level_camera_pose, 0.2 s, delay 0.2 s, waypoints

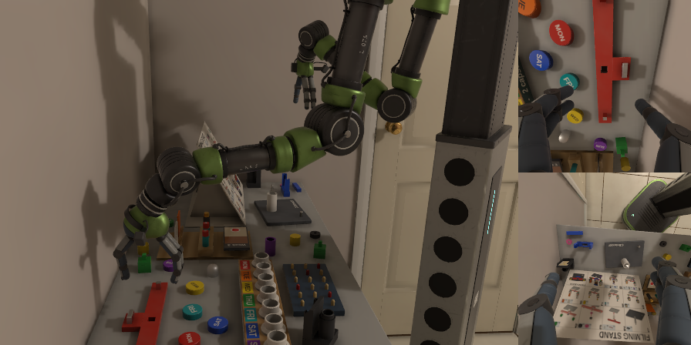R 155 209 1593, 0 100 0, 25 0 -97, 126, tips 0 -75 146, 12 74 147, -12 74 147. L -216 476 861, 2 100 1, -100 2 2, 87, tips 0 53 145, 12 -52 147, -12 -52 147. Base. Camera 578, 1 28 96, 100 -2 0
R539552648500600500525500403126t500500500i500500500m500500500 L446619465502600501400502502087t500500500i500500500m500500500 B500500500

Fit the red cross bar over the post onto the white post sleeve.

L442628457502600501400502493088i500499500
